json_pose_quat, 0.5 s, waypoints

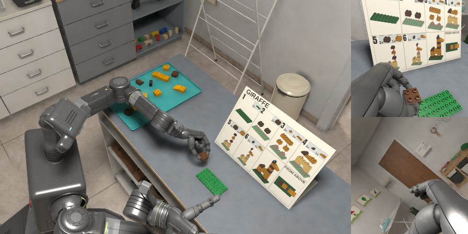R 450 -445 425, 99 -11 6, -12 -99 11, 96, tips 15 -12 123, 21 106 124, 4 106 125, -13 107 122, -28 104 102. L 598 -42 81, 13 -67 -73, -98 -19 0, 15, tips 15 -27 124, 15 -68 125, 6 -45 63, -10 -42 56, -22 -42 51. Base. Camera 220 -716 1174, 24 62 -75, 94 -35 0
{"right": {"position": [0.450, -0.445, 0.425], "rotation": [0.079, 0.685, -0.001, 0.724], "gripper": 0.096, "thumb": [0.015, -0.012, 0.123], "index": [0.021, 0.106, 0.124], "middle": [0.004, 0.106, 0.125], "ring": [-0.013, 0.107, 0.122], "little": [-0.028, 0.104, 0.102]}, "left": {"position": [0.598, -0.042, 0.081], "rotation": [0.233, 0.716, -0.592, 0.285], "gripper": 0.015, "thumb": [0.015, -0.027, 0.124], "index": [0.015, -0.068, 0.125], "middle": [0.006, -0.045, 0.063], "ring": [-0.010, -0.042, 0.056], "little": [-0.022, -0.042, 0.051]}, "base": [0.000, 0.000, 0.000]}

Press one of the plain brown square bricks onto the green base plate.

{"right": {"position": [0.451, -0.447, 0.423], "rotation": [0.078, 0.685, -0.001, 0.724]}, "left": {"position": [0.612, -0.145, 0.068], "rotation": [0.219, 0.743, -0.559, 0.297], "gripper": 0.001, "thumb": [0.016, -0.040, 0.121], "index": [0.017, -0.055, 0.122], "middle": [0.006, -0.045, 0.062], "little": [-0.021, -0.041, 0.052]}}
